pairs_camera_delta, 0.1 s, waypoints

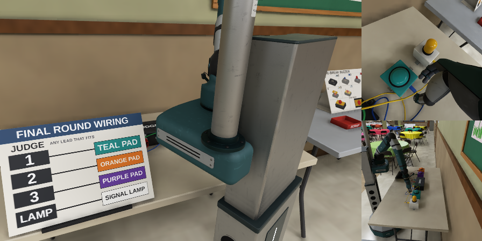R 136 -33 1156, -55 79 27, 71 27 65, 39, tips 8 20 123, 21 77 126, 4 71 121. Base. Camera 583, 4 -91 -41

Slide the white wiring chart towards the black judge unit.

position x=-54 y=-16 z=-21 rotation rx=-4.8 ry=-6.7 rz=-2.5 grip=+2 thumb thumb_x=+0 thumb_y=+0 thumb_z=+0 middle middle_x=+0 middle_y=+4 middle_z=+4 | base forward=+0 left=+0 turn_left=+0.0
